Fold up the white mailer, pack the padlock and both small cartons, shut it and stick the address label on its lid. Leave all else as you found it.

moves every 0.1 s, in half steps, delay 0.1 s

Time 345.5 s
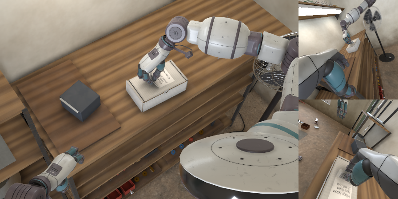C557 R519801463502600501409502458000t521548652i530565654m506565655e643732440 L452791355510596525464526411076t521490653i530394655m506394655e409711215

R503518506489500523500
R500522504494502513500
hold
R500518502i500491497
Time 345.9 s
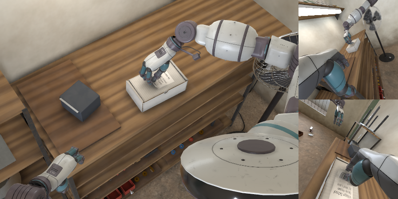C557 R519802463487599495410486459000t522549652i530569655m506566655e648734437 L452791355510596525464526411076t521490653i530394655m506394655e409711215

hold
hold
R500502502500500500500
hold
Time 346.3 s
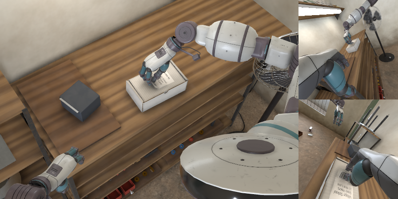C557 R519802463487599495410486459000t522549652i531570656m506566655e649734437 L452791355510596524464526411076t521490653i530394655m506394655e409711215

hold
Rt500508498i499492497m500496498
R500500500500500500500
hold
